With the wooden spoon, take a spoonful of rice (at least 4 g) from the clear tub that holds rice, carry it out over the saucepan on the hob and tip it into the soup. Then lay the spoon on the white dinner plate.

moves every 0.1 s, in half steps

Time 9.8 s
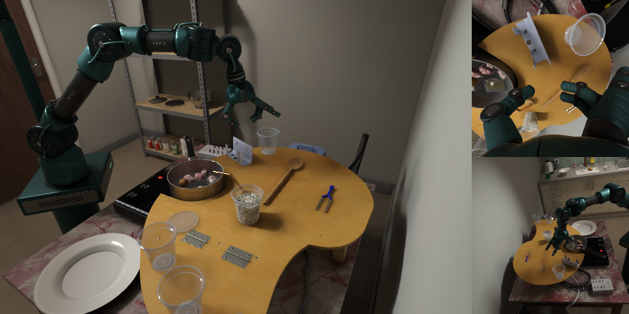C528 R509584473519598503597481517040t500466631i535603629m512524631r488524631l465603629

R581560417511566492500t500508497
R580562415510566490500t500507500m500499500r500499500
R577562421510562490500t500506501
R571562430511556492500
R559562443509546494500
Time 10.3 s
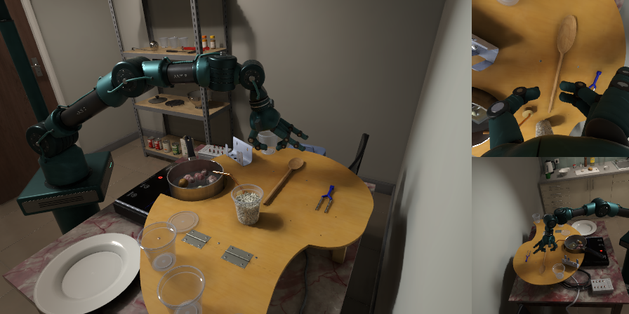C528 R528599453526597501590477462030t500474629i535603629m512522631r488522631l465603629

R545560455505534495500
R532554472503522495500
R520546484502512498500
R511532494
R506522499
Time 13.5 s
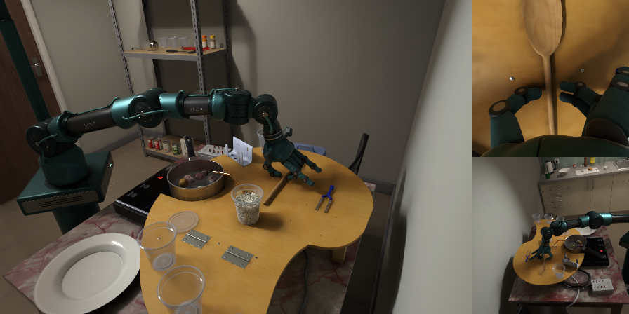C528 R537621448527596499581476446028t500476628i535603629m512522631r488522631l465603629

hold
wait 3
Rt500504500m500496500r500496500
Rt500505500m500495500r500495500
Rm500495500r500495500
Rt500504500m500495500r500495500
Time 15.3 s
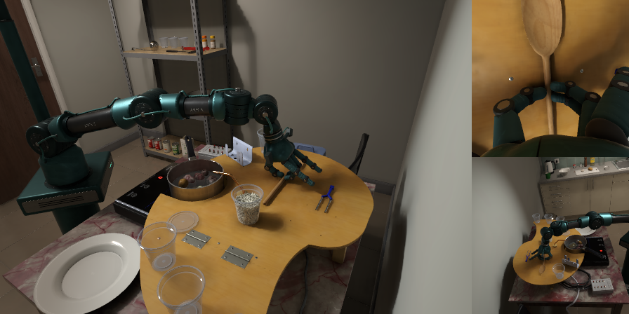C528 R537621448528596499581476446006t500484629i535602630m512508631r488508631l465602630

R500504500t500505497i500492506l500492506
Rt500506497m500496498r500495498
R500504500i500494505l500494505
Ri500493504l500493504
R502506500i500493504l500493504
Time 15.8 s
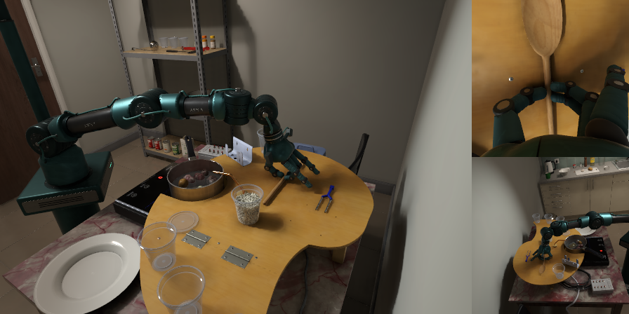C528 R537621448528596499581476446005t500484629i535591638m512508630r488508631l465591638

Ri500493504l500493504
Ri500493504l500493504
hold
Ri500493504l500493504
Ri500494503l500494503
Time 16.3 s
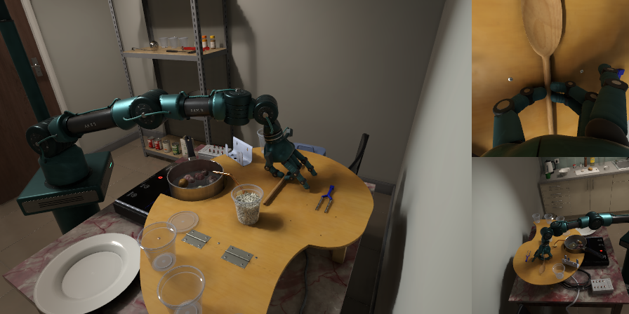C528 R537622448528596499581476446005t500484629i535583643m512508630r488508630l465583643

hold
R498504502
R495504505498498502500
R491506508499494504500
R484506511497492509500
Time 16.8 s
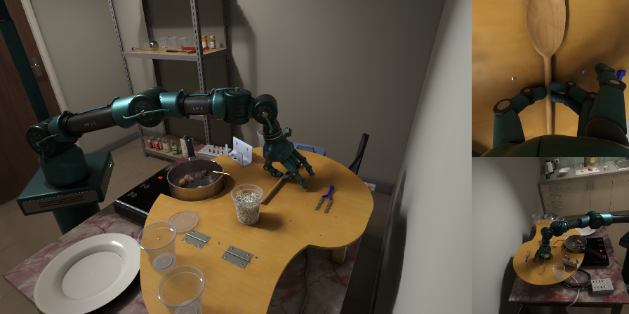C528 R537621449527596499582476448005t500485629i535578645m512508630r488508630l465578645

R476506514496488513500
R471508521495486517500
R471508521495486517500
R471508521495486517500
R473508517497486515500
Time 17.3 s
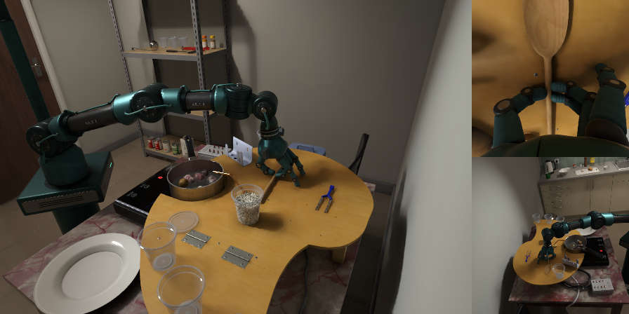C528 R529622453514599497590486459005t500485628i535578645m512508630r488508630l465578645

R478506514498488513500
R485506509497492509500
R491506506
hold
hold
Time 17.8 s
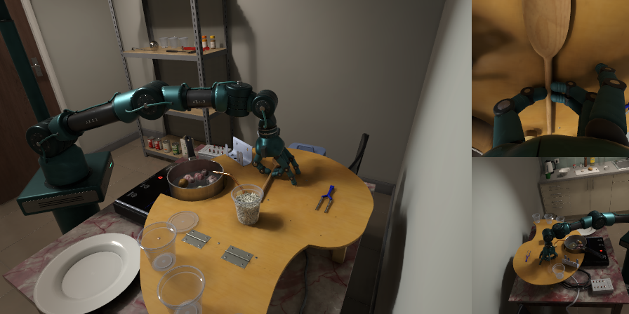C528 R527622454510599496592489464005t500485628i535579645m512508630r488508631l465579644

R500500500500500500500
R500504500t500508495i500502499m500492496r500492495l500502499
R498506500500500502500t500513492m500488494r500488493
R498504502t500515491i500501500m500487493r500487492l500501500
R498500502i500499500l500499501
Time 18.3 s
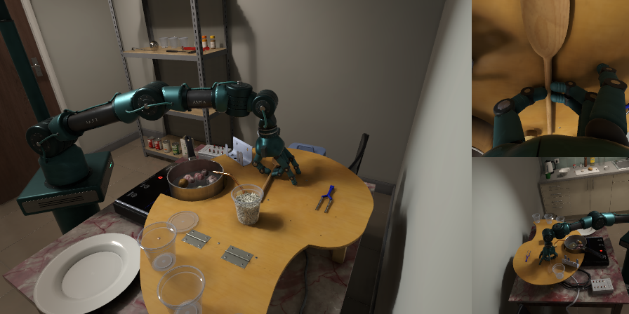C528 R527622455510599496592489463004t500485628i535581644m512508630r488508631l465581644

R500490500498500498500i500498501l500498501
R500472500495500497500
R502444500490498492500
R502422500486496488500
R499404492481496485500
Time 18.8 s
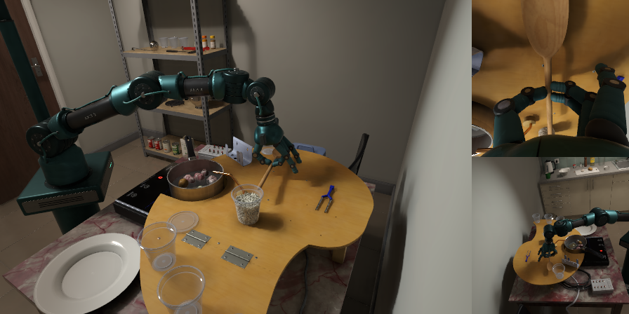C528 R527610454516598490592481466004t500485629i535579645m512508631r488508631l465579645

R494404479479494485500
R486418458481494487500
R477440437486494490500
R468462412493494495500
R464478401498492498500
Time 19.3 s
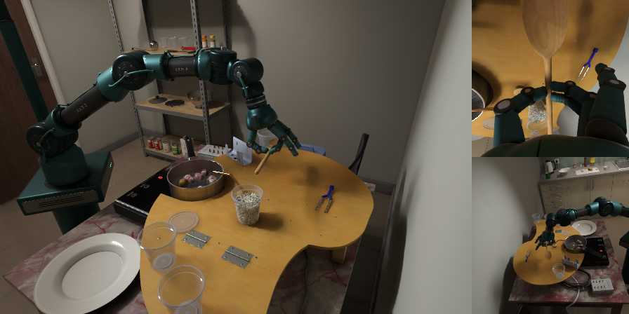C528 R523594439526595480592470474004t500485629i535579645m512508631r488508631l465579645

R460488391500494500500
R461486393498494500500
R460486391496494501500
R461484393494494501500
R461482393490494502500
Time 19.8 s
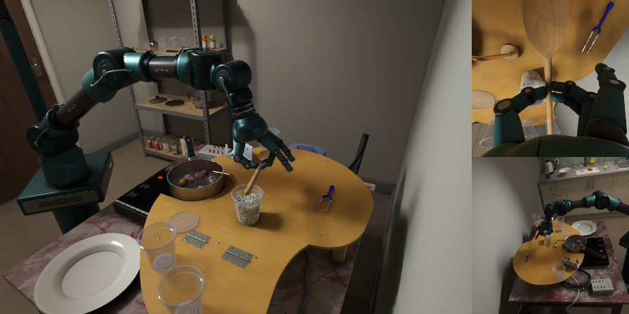C528 R514591415526594479593469479004t500485629i535579645m512508631r488508631l465579645

R463480397485494505500
R463478397483494505500
R464478403481494505500
R468472410475494507500
R473464428467494508500
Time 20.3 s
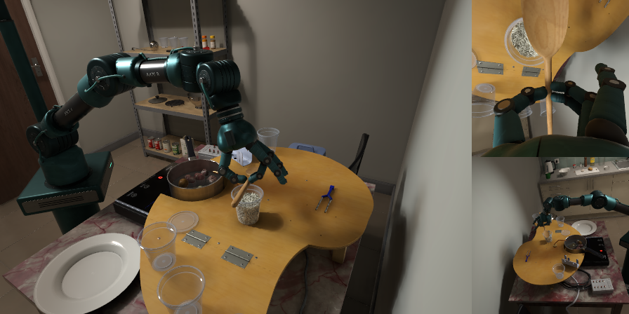C528 R505584387524590464595471491004t500486629i535579645m512508631r488508631l465579645

R481456451457496510500
R486448470449498511500i500499500m500487492r500486491l500499500
R492448487443498512500
R491446497442498514500
R494452509440498515500
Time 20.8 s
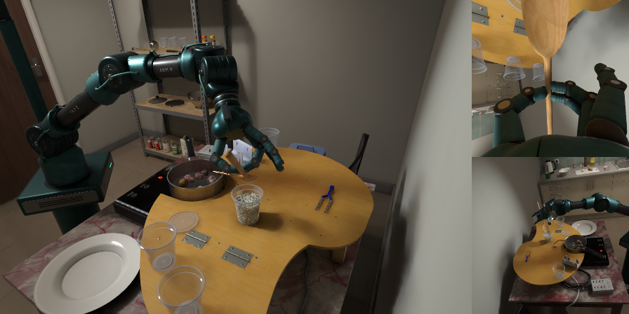C528 R502571380519569430598478505004t500486629i535578645m512508631r488508631l465578645

R497462517440498515500
R498474523447498511500
R503486528455498510500
R505496526467498506500
R505502519476498504500
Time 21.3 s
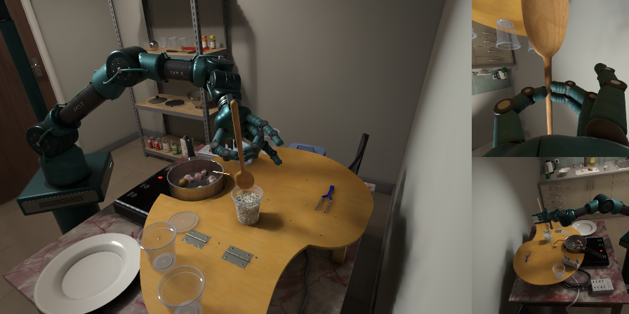C528 R502566385516539409599489513004t500485629i535578645m512508631r488508631l465578645

R502502510488500502500
hold
hold
hold
R500506498
R499514494500500498500
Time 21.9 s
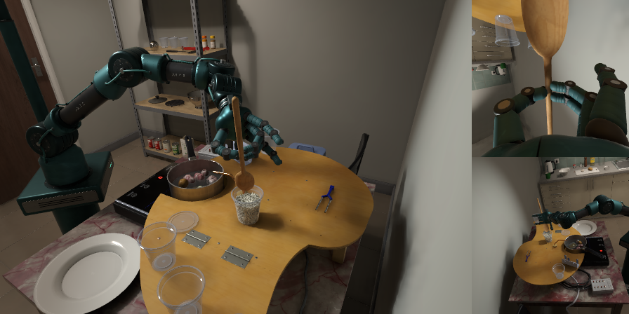C528 R502567386516536408599490513004t500485629i535578645m512508631r488508631l465578645

R499526492500498498500
R499532492502498498500
R499538492
R499540494m500486491r500486490
R500538500
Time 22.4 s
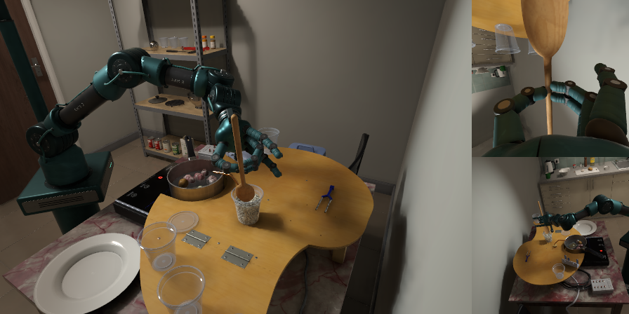C528 R502574384517537408598489514004t500485629i535578645m512508631r488508631l465578645

R501534506
R502534510
R502534510
R502534510
R501532508500500500500
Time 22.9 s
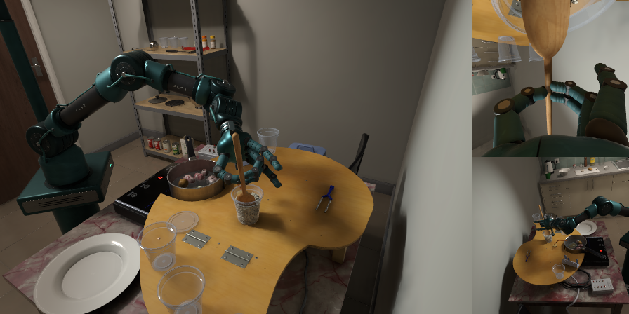C528 R502583386517537409598489514004t500485629i535578645m512508631r488508631l465578645

R500528502508500499500
R499526494518500497500
R495520485528500495500
R497518482533500494500
R495512483533500494500
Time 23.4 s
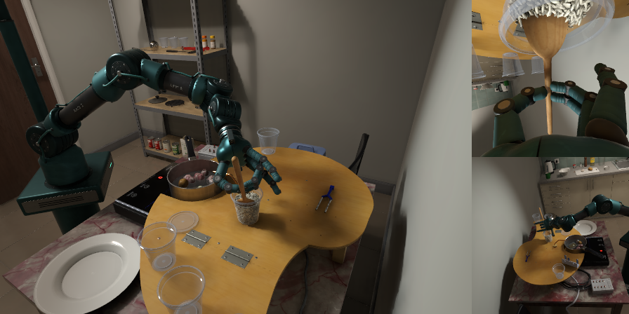C528 R502589384518551416598484511004t500485629i535578645m512508631r488508631l465578645

R497510484532500494500
R497504484527500493500
R497502484527500493500
R497502484526500495500
R498502486524498496500
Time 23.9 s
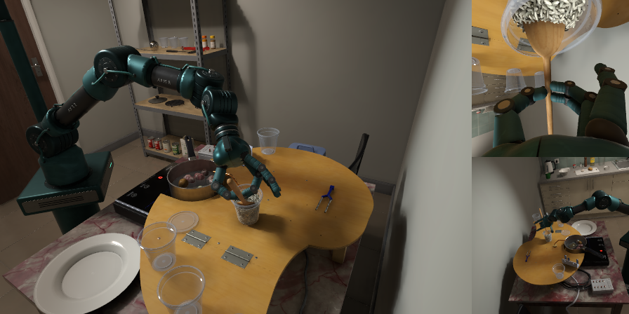C528 R501591381521569430597477506004t500485629i535578645m512507631r488508631l465578645

R498504486524500496500
R498502486523500494500
R495504485523502494500
R493502485523502494500
R493504485524504496500
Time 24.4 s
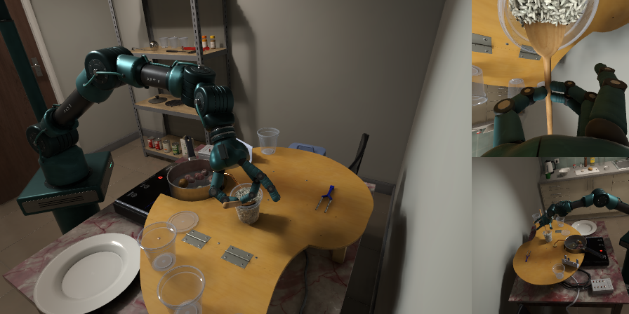C528 R500592378523580445596473501004t500485629i535578645m512507631r488508631l465578645

R493506485526504495500
R493510485527506493500
R491512485529506493500
R492516487531506492500
R490516488531506492500
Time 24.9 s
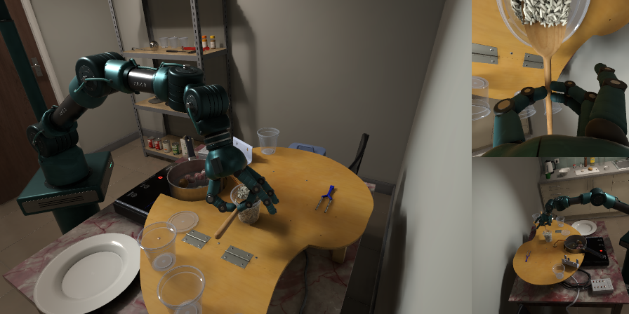C528 R498595375525590463595470489004t500485629i535578645m512507631r488507631l465578645

R490514488533508490500
R492512491533506490500
R493506495529506491500
R493502497523504492500
R496498499517504495500
